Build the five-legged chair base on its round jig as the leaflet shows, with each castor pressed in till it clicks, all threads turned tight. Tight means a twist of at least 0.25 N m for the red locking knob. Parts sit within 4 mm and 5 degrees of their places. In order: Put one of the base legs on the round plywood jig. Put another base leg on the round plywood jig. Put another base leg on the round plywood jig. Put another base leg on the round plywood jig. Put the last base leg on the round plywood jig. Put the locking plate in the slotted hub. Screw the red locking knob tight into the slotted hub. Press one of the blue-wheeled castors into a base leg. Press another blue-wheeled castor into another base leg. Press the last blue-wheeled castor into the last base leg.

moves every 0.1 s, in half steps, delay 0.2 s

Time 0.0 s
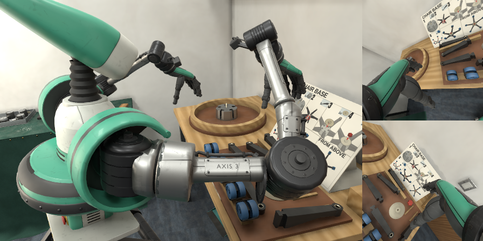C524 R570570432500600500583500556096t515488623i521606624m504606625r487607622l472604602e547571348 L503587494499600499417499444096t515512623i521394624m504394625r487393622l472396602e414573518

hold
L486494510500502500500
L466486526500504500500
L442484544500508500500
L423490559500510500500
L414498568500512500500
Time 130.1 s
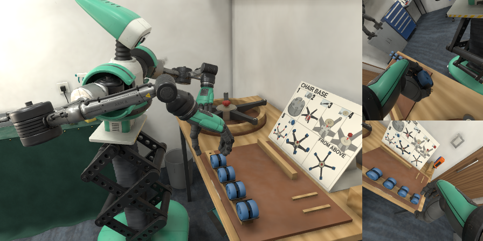C524 R518592405500600500598500518049t515515624i521579625m504579625r487580622l472581609e411559396 L517621524499600503537497593044t516482624i521423625m504423625r487422622l472414610e499595617

L488500589501538502500
L487504579501534502500
L490510559501526502500
L494516537501516502500
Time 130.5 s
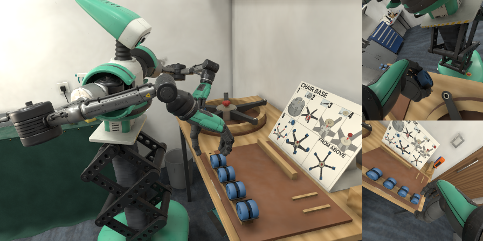C524 R518592405500600500598500518049t515515624i521579625m504579625r487580622l472581609e411559396 L514621542499600502562499579044t516482624i521423625m504423625r487422622l472414610e491592627

L499514519501508502500
L500510506
L500504500
hold
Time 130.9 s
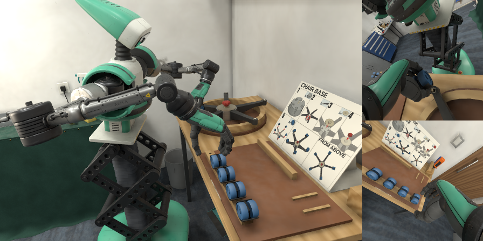C524 R517592405500600500598500518049t515515624i521579625m504579625r487580622l472581609e411559396 L513624551498600502572500570044t516482624i521423625m504423625r487422622l472414610e487591631

hold
L500502500498500501500
L500506500496500501500t500457484r501508498
L498506501495498504500
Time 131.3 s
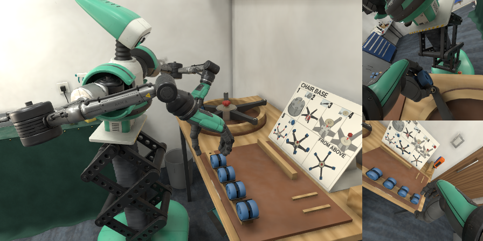C524 R517592405500600500598500518049t515515624i521579625m504579625r487580622l472581609e411559396 L513625551498600502572500570044t516482624i521423625m504423625r487422622l472414610e487591630

L498506501495498504500
L498510501
L500516500498500501500
L500520500
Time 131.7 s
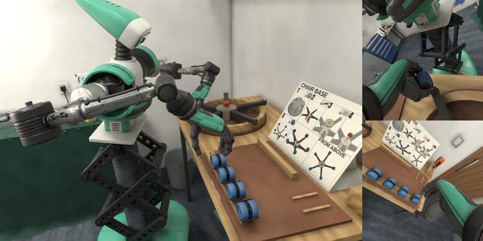C524 R518592405500600500598500518049t515515624i521579625m504579625r487580622l472581609e411559396 L512626551496600499571504570044t515482624i521423625m504423625r487422622l472414610e486591631

L500522500
L500514500
hold
hold
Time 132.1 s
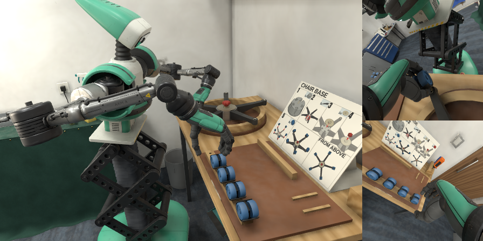C524 R517592405500600500598500518049t515515624i521579625m504579625r487580622l472581609e411559396 L512630551495600498571505570044t515482624i521423625m504423625r487422622l472414610e485592631

L500512500
L500526500
L500530500
L500532500
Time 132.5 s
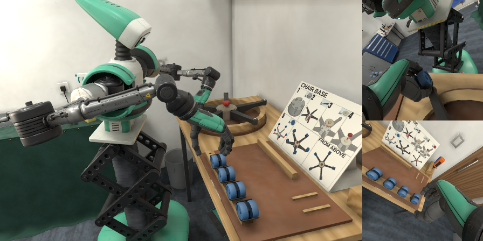C524 R517592405500600500598500518049t515515624i521579625m504579625r487580622l472581609e411559396 L512632551495600498571505570044t515482624i521423625m504423625r487422622l472414610e484593631

L502528501t505458484r501506499
L503524503
L502514501
L501504502
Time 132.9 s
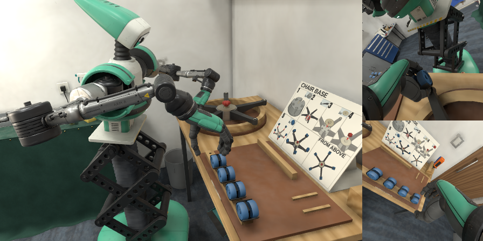C524 R517592405501600500598499518049t515515624i521579625m504579625r487580622l472581609e411559396 L512634551495600497571506570043t515481624i521424625m504423623r488423621l472414610e484594631

L499496504
L497490505502502499500
L494486508501504498500
L494486508501506498500
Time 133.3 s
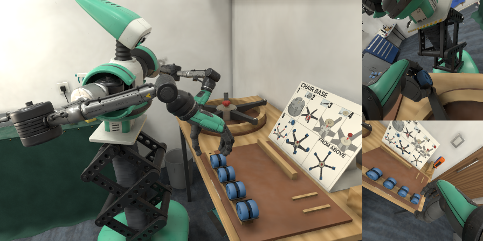C524 R518592405500600500598500518049t515515624i521579625m504579625r487580622l472581609e411559396 L512633551494600497571506570043t515481624i521423625m504423624r488422622l472414610e484594631

hold
L498492501
hold
hold
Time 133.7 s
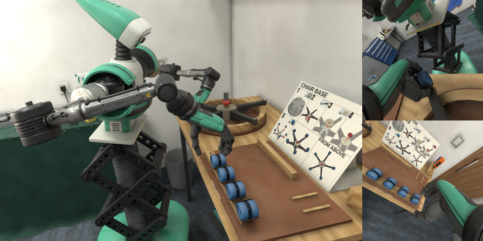C524 R518592405500600500598500518049t515515624i521579625m504579625r487580622l472581609e411559396 L511632552494600497574507567044t515482624i521423625m504423624r488422622l472414610e484593632

L498500501t503466490i499518497m500509499r500504499
L498504501t501488498i500506499m500503500r500501500l500499500e502494501
L498504501t500501500i500499500m500499500r500499500e502492501
Lt500501500r500499500l500499500
Lt500501500i500498500m500498500r500498500l500498499
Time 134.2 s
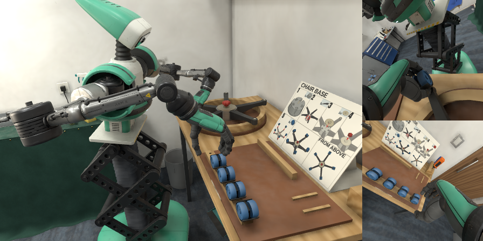C524 R517592405500600500598500518049t515515624i521579625m504579625r487580622l472581609e411559396 L511633552494600497574507567045t515483624i521423625m504423624r487422622l472413610e484593632

L500500500t500501500i500498500m500498500r500497500l500497499
Lt500505499i500494500m500494500r500494500l500494498
L500500500502500499500t500512499i500488500m500488501r500490500l500489496
Lt500514500i500485501m500485501r500487500l500487494
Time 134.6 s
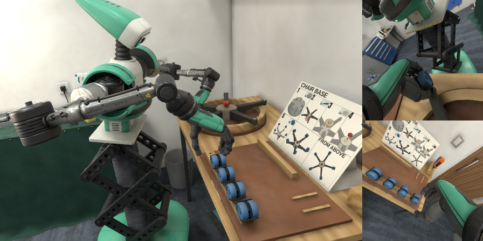C524 R517592405500600500598500518049t515515624i521579625m504579625r487580622l472581609e411559396 L511633553495600497574506568051t515486625i521420625m504420624r487419622l473412610e484592632

Lt500509500i500491500m500490500r500492500l499490495
Li500499500m500497500r500498500
L499488498m500502500l499497499
L499458496500498500500l500499500
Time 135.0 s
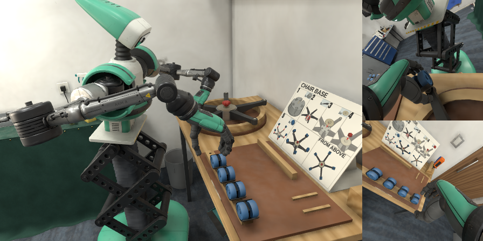C524 R517592405500600500598500518049t515515624i521579625m504579625r487580622l472581609e411559396 L511633553495600498574505568079t515499624i521406625m504405625r487406622l473401605e484592632

L502432485500494500500i500501500l500501500
L506422457502486499500t500499500l500503501
L512434426502478499500l500502501
L516460404502470501500l499500500
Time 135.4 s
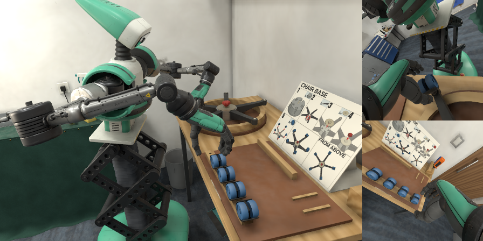C524 R517592405500600500598500518049t515515624i521579625m504579625r487580622l472581609e411559396 L512623550495600498571505570077t515499624i521408625m504408625r487407622l473402606e485591632

L519484391504464501500l499500500
L519496386504462499500l500501501
L519500386501462498500e550506434
L519500386501462498500
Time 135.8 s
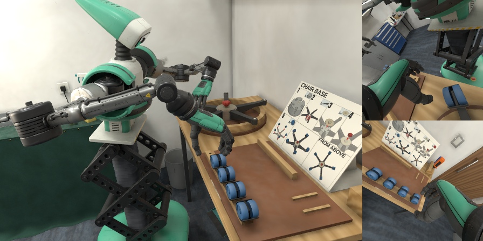C524 R518592405500600500598500518049t515515624i521579625m504579625r487580622l472581609e411559396 L515616530495600501554502584076t515499624i521408625m504408625r487407622l472406607e497593620

L519500384501462498500
L519500384501462498500
L519500386501462498500
L519500386503462497500
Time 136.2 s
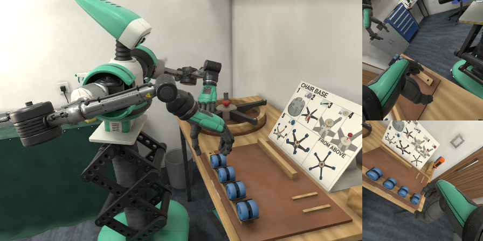C524 R518592405500600500598500518049t515515624i521579625m504579625r487580622l472581609e411559396 L519616506495600502530499596076t515499624i521408625m504408625r487407622l473406607e507594604

L519502386503462495500
L519506386501462496500
L519518393501464496500
L517538408501470496500
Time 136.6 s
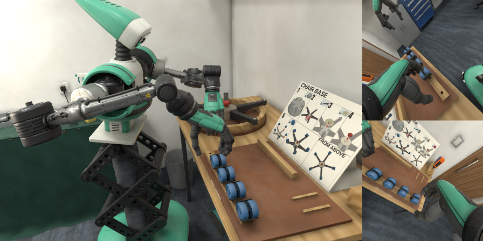C524 R518592405500600500598500518049t515515624i521579625m504579625r487580622l472581609e411559396 L522616482496600504503496600076t515499624i521408625m504408625r487407622l473406607e514592585

L514552432501476496500
L508556462499486498500
L504548484499494498500e494512493
L501532498
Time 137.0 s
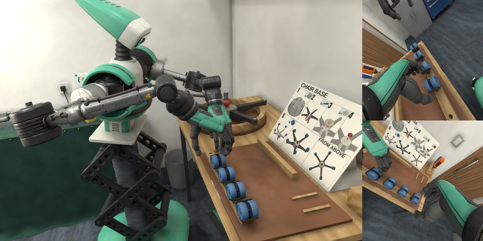C524 R517592405500600500598500518049t515515624i521579625m504579625r487580622l472581609e411559396 L525624464496600505483494598076t515498624i521408625m504408625r487407622l473406607e514592568

L502514501
hold
hold
hold
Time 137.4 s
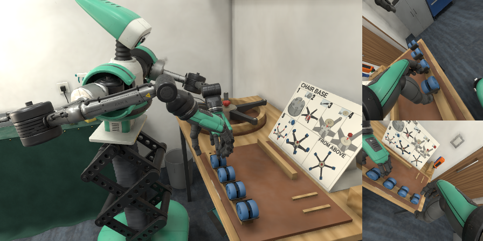C524 R517592405500600500598500518049t515515624i521579625m504579625r487580622l472581609e411559396 L525629463497600505482494598076t515499624i521408625m504408625r487407622l473406607e514594567

L501518502t500494500i500504500m500505500r500504500l500510502
L502536501501502498500t500493500i500505500
L501552502t500493500i500505500m500505500r500504500l500508501
L499556502t500494500i500505500m500505500r500504500l500505500
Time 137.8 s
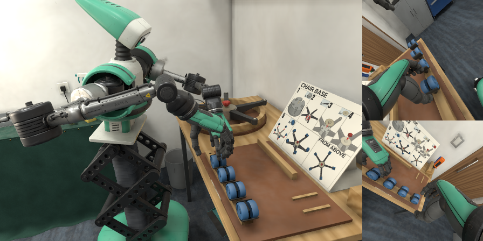C524 R517592405500600500598500518049t515515624i521579625m504579625r487580622l472581609e411559396 L526632464497600505482494598070t515495624i521410625m504410625r487410622l473412609e513594567

L499552504t500495500i500505500m500505500r500504500l500505500
L499540504t500495500i500505500m500505500r500505500l500505500
L501522502t500495500i500505500m500505500r500505500l500505500
Li500505500m500505500r500505500l500505500
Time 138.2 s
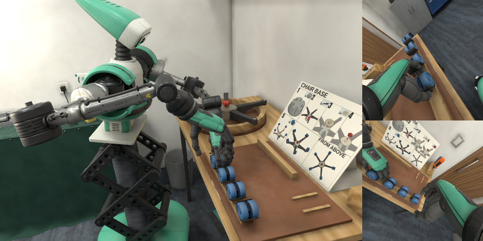C524 R517592405500600500598500518049t515515624i521579625m504579625r487580622l472581609e411559396 L526642464498600506483494598057t515488624i521417625m504417625r487415622l473420609e511599568

L500500500t500496500i500505500m500505500r500505500l500505500
Lt500493500i500503500m500501500r500506500l500499500
Lt502476496i500511499m500505499
Lt503461488i499520496m500510497
